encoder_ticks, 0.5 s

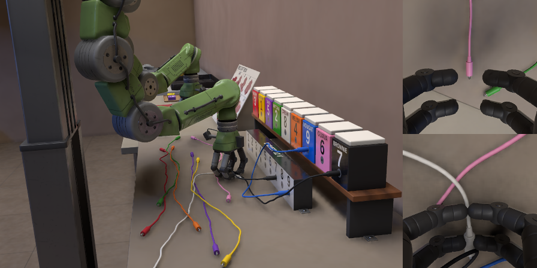R joints -34 -10 24 87 137 124 129, 371 2 -2, 1 0 -100, 74 68 1, 0, tips 18 -9 131, 18 6 131, -18 11 128, -18 -12 129. L joints 48 -15 44 82 122 145 98, 323 472 86, 0 0 -100, -91 -41 0, 23, tips 19 19 130, 18 -20 131, -18 -20 131, -18 19 131. Torso joints 786. Base. Camera 137 -1213 447, 12 96 -24, 99 -14 -5
1656,1931,2318,3032,3604,3456,3513,0,18,-9,131,18,6,131,-18,11,128,-18,-12,129,2600,1877,2548,2986,3441,3698,3163,23,19,19,130,18,-20,131,-18,-20,131,-18,19,131,786,0,0,2048

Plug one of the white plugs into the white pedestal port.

1598,1912,2343,3054,3577,3508,3511,0,18,-2,127,18,-4,125,-18,4,126,-18,-4,126,2601,1875,2550,2987,3440,3700,3161,23,19,20,131,18,-20,131,-18,-20,131,-18,20,131,786,0,0,2048
